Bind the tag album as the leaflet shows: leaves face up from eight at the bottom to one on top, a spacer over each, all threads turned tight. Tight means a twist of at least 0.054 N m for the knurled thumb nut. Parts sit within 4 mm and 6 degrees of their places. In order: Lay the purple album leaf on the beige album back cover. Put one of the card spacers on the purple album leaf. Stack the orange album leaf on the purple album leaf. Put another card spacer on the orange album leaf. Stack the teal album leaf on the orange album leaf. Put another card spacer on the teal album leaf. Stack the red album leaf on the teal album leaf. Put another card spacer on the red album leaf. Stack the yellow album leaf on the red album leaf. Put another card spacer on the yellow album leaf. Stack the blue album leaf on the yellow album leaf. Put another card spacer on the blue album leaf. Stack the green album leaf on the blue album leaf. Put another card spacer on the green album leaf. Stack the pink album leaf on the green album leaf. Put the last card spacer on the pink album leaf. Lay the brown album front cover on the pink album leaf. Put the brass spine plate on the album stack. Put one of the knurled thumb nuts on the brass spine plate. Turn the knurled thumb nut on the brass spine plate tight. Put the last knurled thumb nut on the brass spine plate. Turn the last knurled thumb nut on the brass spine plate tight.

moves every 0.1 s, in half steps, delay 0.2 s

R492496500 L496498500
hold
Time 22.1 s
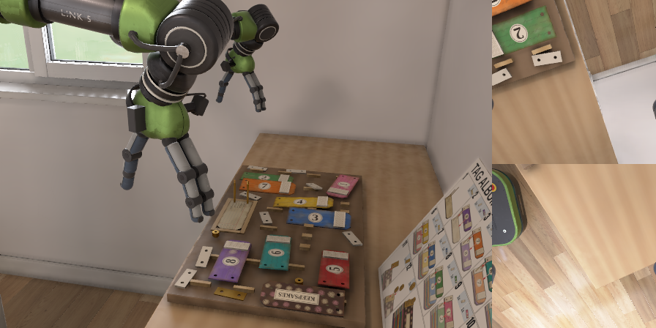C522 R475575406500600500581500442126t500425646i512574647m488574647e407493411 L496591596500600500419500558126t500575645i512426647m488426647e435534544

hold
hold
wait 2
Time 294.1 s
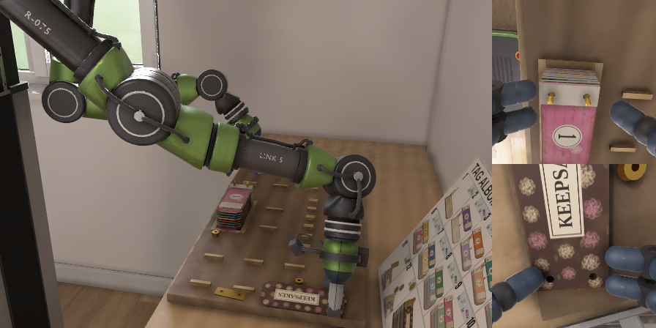C522 R544639433502597523518477596045t500468630i512530631m488530631e464550433 L501620537502600500598498478054t500536633i512465634m488465634e396574536

Rt500509496i500494498m500494498 L515480666501554503500
L510490666501556503500
L507494650502550501500
L499496614500538500500
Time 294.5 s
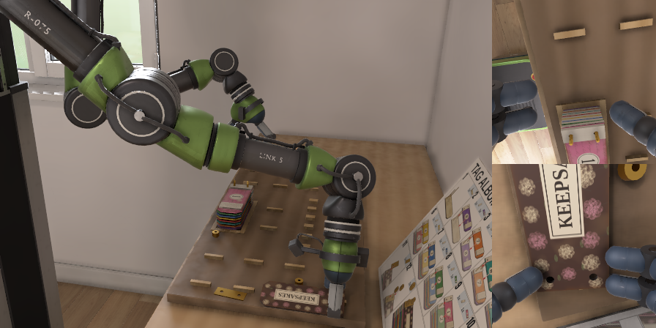C522 R544639433502597523518477596045t500469629i512530631m488530631e465550433 L503614558500600500590499456054t500536633i512465634m488465634e407576532

L494496576500526500500
L492498541
L495498518502508501500
hold
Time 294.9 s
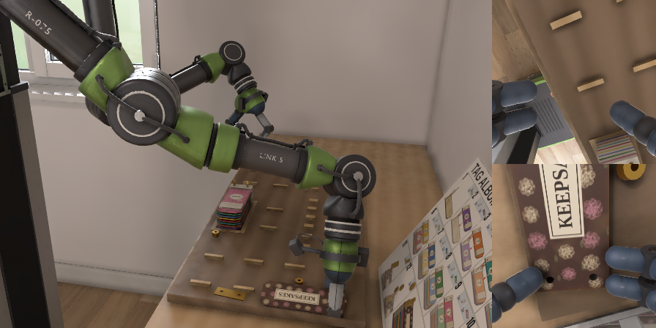C522 R544639434502597523518477596045t500468629i512530631m488530631e464550433 L504614576501600499579499438054t500536633i512465634m488465634e420577537

hold
hold
hold
R498498499t500512495i500491497m500491497
R498496499t500516493i500488496m500488496
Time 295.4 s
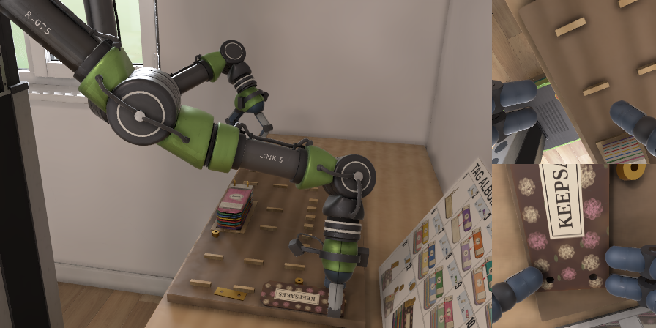C522 R544639434502597523518477596045t500469629i512530631m488530631e464550433 L504614577500600500577500436054t500536633i512465634m488465634e422577538

R498492499
R498488499
R496480498
R496466500
R490436511499494497500
R480406530497484496500
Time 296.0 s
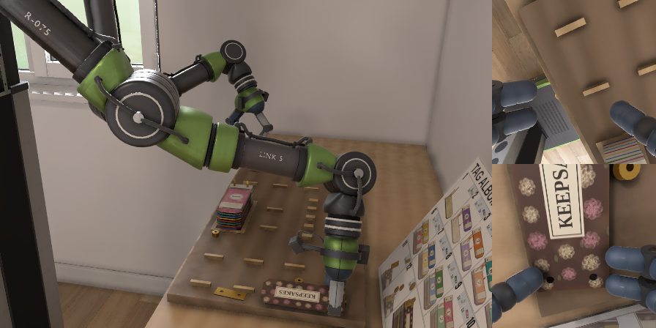C522 R544638434502597523518477596045t500469629i512531631m488530631e464551433 L504614577500600500577500436054t500536633i512465634m488465634e422577539

R462388564495468493500
R445388597491452491500
R425412630490436488500
R414442651488426489500
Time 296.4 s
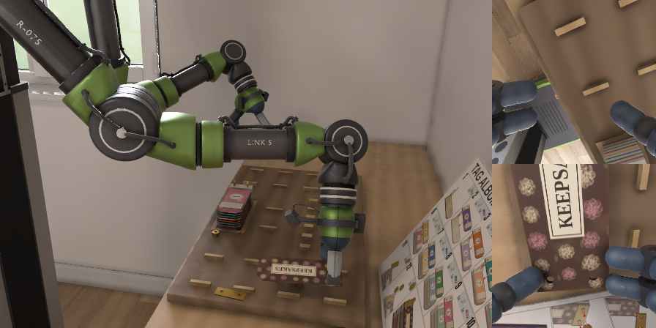C522 R541624439503598521508479597045t500469629i512531631m488530631e457557434 L504614577500600500577500437054t500536633i512465634m488465634e422577538

R405470665486418488500
R405486669486414488500
R404494671486414488500
R404496671487414491500
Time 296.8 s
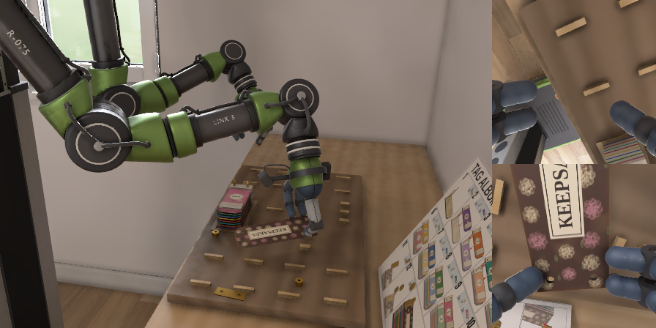C522 R529615462502599515469486594045t500469629i512531631m488530631e442565442 L503614577500600500577500437054t500536633i512465634m488465634e422577539

R404498671488414494500
R405498669488414494500
R405500669488414496500
R406500663488416496500
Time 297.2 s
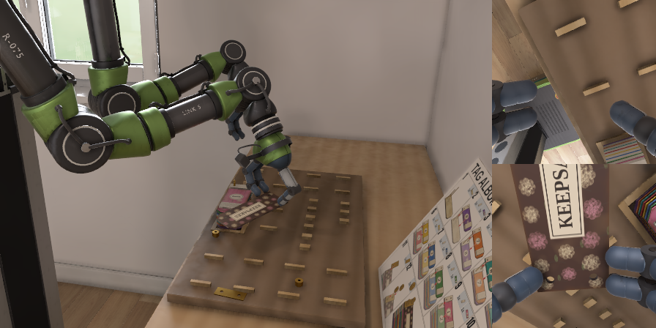C522 R515615489501600508430495571045t500469629i512531631m488530631e431569449 L504614577500600500577500436054t500536633i512465634m488465634e422577539

R416500648489424499500
R428504625491436500500
R446518589496454500500
R466532557498470499500
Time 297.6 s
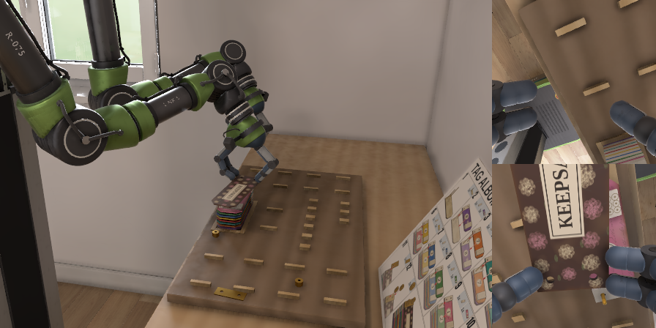C522 R501615514501600501406501534045t500469629i512531631m488530631e425569456 L504614577500600500577500437054t500536633i512465634m488465634e422577539

R481540528
R490538511
R495526502500498500500
hold
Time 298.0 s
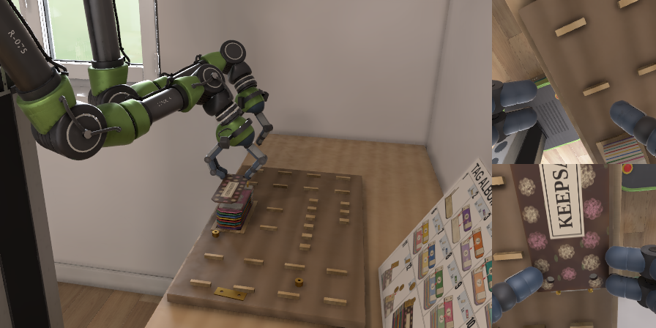C522 R496620523501600499402501518045t500469629i512531631m488530631e424568459 L504614577500600500577500437054t500536633i512465634m488465634e422577538

hold
hold
hold
hold
hold
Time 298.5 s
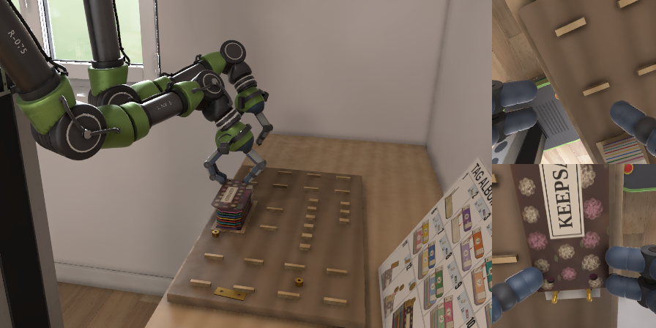C522 R496622523501600499402501518045t500469629i512531631m488530631e423568460 L504614577500600500577500437054t500536633i512465634m488465634e422577538

hold
R497498496
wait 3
R498498499
R500498504
R500498509
R502498513
R502500513
R502500514
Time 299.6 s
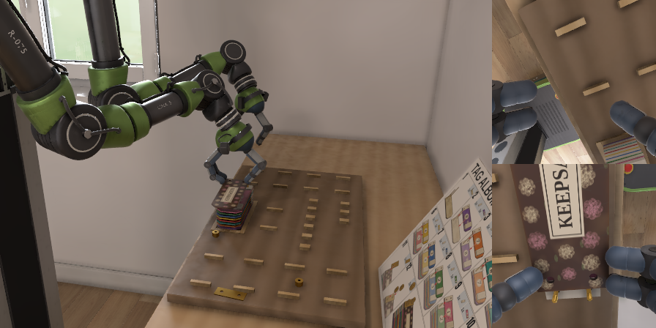C522 R496622524501600499402501518045t500469629i512531631m488530631e424568460 L504614577500600500577500437054t500536633i512465634m488465634e422577539

R502500514
R502500514
R502500514
R502500514
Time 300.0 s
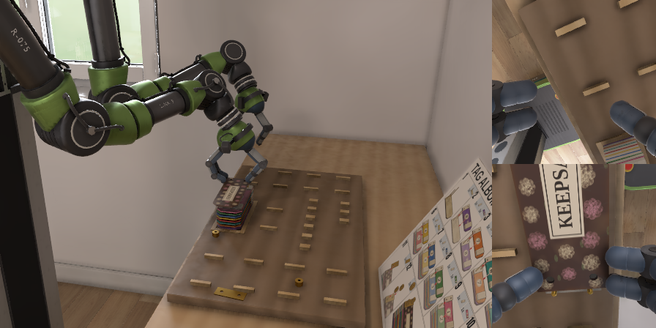C522 R497623526501600499402501518045t500469629i512531631m488530631e425567462 L504614577500600500577500437054t500536633i512465634m488465634e422577538

R502500514
R502500514
R502500513
R502500513
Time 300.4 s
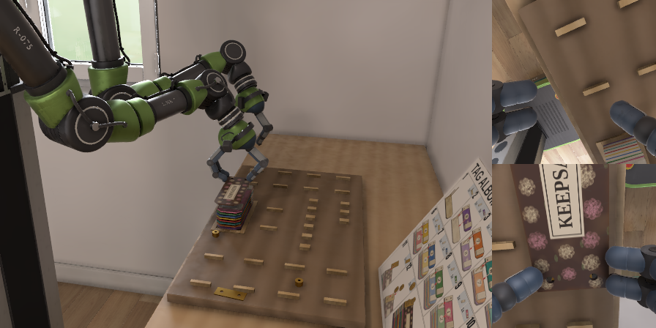C522 R497623528501600499402501518045t500469629i512531631m488530631e426566464 L504614577500600500577500437054t500536633i512465634m488465634e422577538

R502502513
R502502510
R501502507
hold
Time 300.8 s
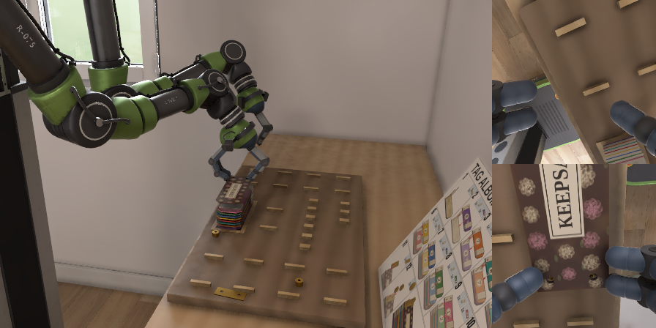C522 R498623531501600499402501518045t500469629i512531631m488530631e427565466 L504614577500600500577500437054t500536633i512465634m488465634e422577538

R499504502
R498506499
R498508499
R498510499
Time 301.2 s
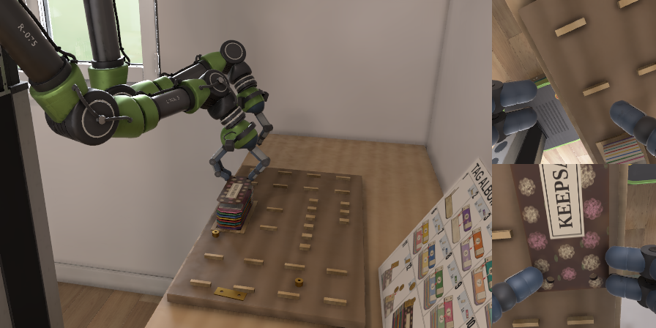C522 R498624532501600499402501518045t500469629i512531631m488530631e428564467 L504614577500600500577500437054t500536633i512465634m488465634e422577538

R496510498
R496512498
R497512496
R497512496
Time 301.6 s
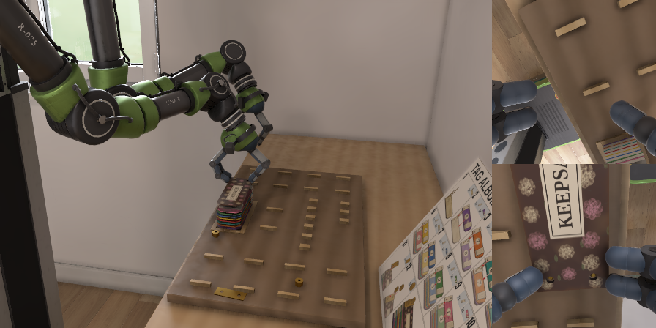C522 R498625532501600499402501518045t500469629i512531631m488530631e428564467 L504614577500600500577500437054t500536633i512465634m488465634e422577538

R499508497
hold
R498502499
hold
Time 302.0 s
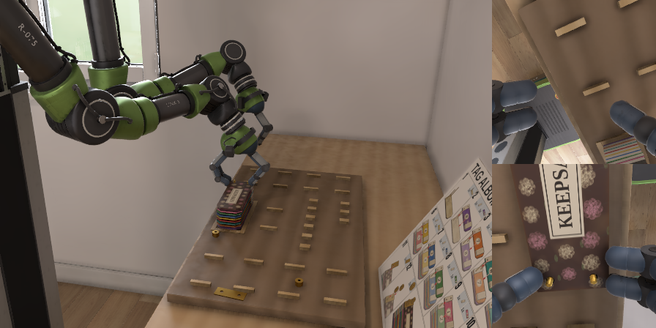C522 R498627532501600499402501518045t500469629i512531631m488530631e428564467 L504614577500600500577500437054t500536633i512465634m488465634e422577538

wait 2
Rt500509497i500493498m500493498
R498500499t500501500i500499500m500499500
Rt500499500i500501500m500501500
R499498497t500497502i500503502m500503502
R499494497t500496503i500504503m500504503
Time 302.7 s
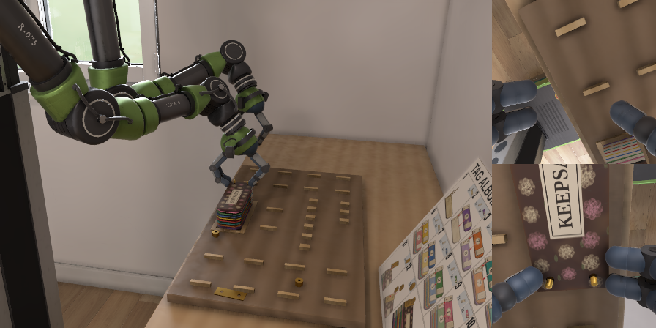C522 R498628532501600499402501518045t500468629i512531631m488530631e428564467 L504614577500600500577500437054t500536633i512465634m488465634e422577538

R497488496t500497503
R496478498t500498502m500502502
R496468495503506499500t500505497i500496497m500496497
R497466485507522495500t500512497i500488497m500488497
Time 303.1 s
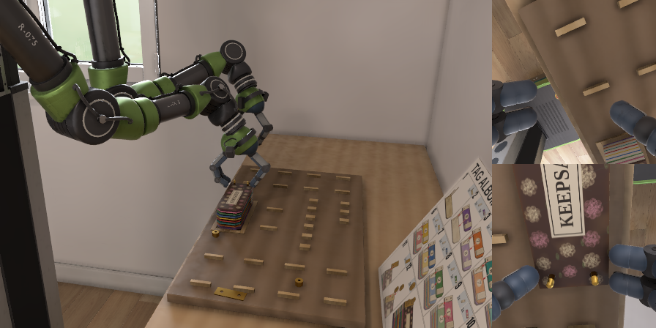C522 R499627532501600499402501518052t500465632i512534634m488534633e428564467 L504614577500600500577500437054t500536633i512465634m488465634e422577538

R496472469515544490500
R495482445524576483500t500510499i500490499m500490499
R493490427535604480500
R493496410546624481500t500501499i500499499m500499499
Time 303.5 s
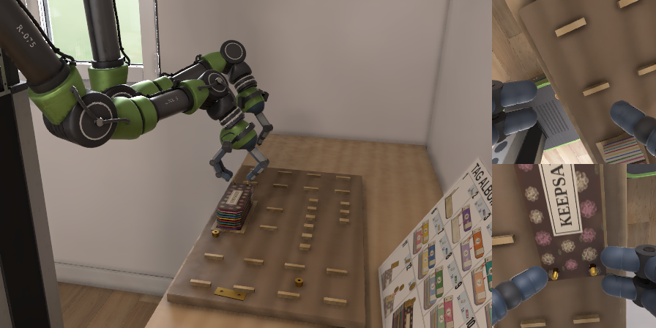C522 R498623530503600502404503527035t500474630i512525631m488525631e427565465 L504614577500600500577500437054t500536633i512465634m488465634e422577538

R494498404551634484500t500504498i500497499m500497499
R493500401557636491500t500502500i500497500m500497500
R493500401559636495500t500505498i500496499m500496499
R493500401562634503500t500509496i500493497m500493497
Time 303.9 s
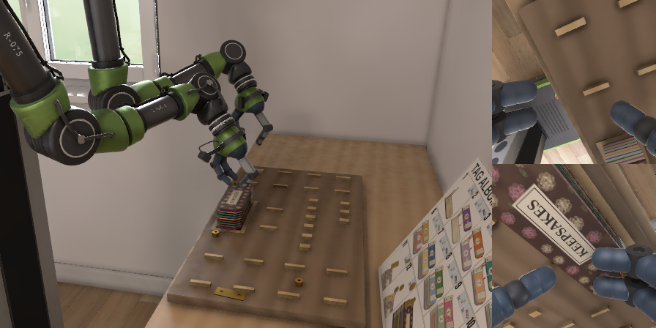C522 R498622519519597518435499576025t500479629i512521630m488521630e421571456 L504614577500600500577500437054t500536633i512465634m488465634e422577538

R493500401563632508500t500501500i500499500m500499500
R493500401562630515500t500497502i500501501m500501501
R493500401562628519500t500495503i500503502m500503502
R495500402561626525500
